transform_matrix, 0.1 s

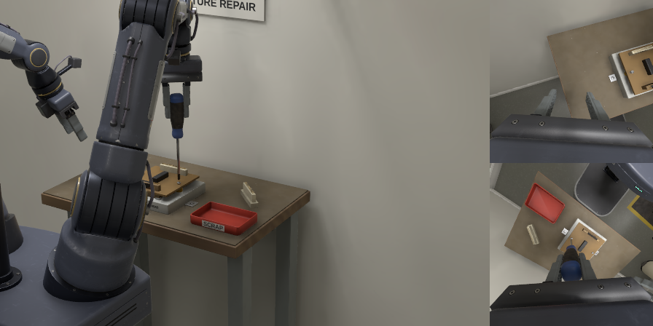R 473 -51 217, 0 0 -100, -64 77 0, 29. L 462 244 121, 40 -15 -90, -37 -93 -1, 58. Base. Camera -914 -1062 769, 80 48 -37, 52 -86 0
right matrix: -0.768 -0.640 0.001 0.473 -0.640 0.768 0.002 -0.051 -0.002 0.001 -1.000 0.217; gripper: 0.029
left matrix: 0.839 -0.373 0.397 0.462 -0.339 -0.928 -0.154 0.244 0.426 -0.005 -0.905 0.121; gripper: 0.058
base: 0.000 0.000 0.000

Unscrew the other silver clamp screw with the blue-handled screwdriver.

right matrix: -0.980 -0.198 0.001 0.472 -0.198 0.980 0.001 -0.050 -0.001 0.001 -1.000 0.217; gripper: 0.000
left matrix: 0.839 -0.373 0.397 0.462 -0.339 -0.928 -0.155 0.244 0.426 -0.005 -0.905 0.121
